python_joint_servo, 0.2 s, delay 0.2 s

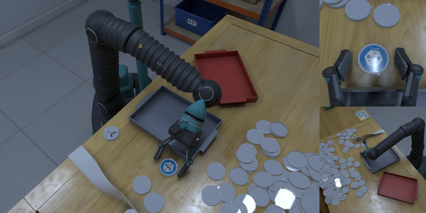R joints -48 5 101 -49 81 -77, 492 216 19, 54 -52 -66, -69 -72 0, 72. Torso joints 114. Camera 778 180 673, -61 4 -79, 10 99 -3
arm.servo_j([-0.832, 0.083, 1.755, -0.859, 1.416, -1.351])
arm.gripper.move(0.072)
torso.move(0.114)

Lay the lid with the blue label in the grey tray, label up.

arm.gripper.move(0.047)
